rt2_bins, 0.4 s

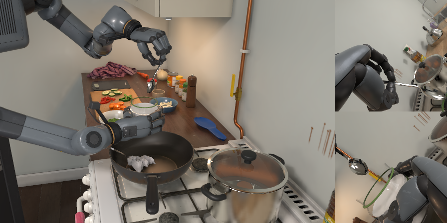R 594 158 232, -30 95 1, 95 30 0, 83, tips 16 -9 122, 28 92 125, 6 90 125, -17 91 122. L 625 204 379, 56 9 -82, -81 26 -52, 0, tips 18 -34 107, 24 -51 109, 6 -45 66, -13 -42 59. Camera 1085 -603 627, -44 80 -40, 87 49 3

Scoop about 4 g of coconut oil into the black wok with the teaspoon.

0 128 128 128 128 128 128 73 128 128 128 128 127 128 128 128 128 128 128 128 129 128 127 128 128 128 255 128 128 128 128 128 128 128 129 129 128 128 129
